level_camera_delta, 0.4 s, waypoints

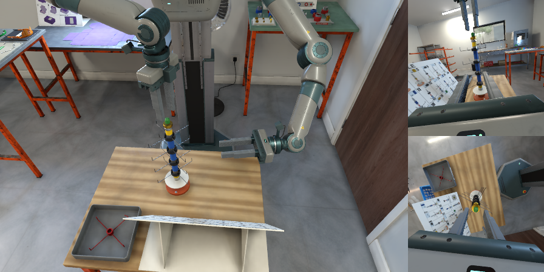R -131 504 624, 0 100 0, 48 0 88, 45. L 53 694 635, -100 0 -10, -10 0 100, 44. Base. Camera 898, -2 70 71, 100 3 0

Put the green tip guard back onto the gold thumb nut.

R500428500500500500500 L500500500500500500500 B500500500
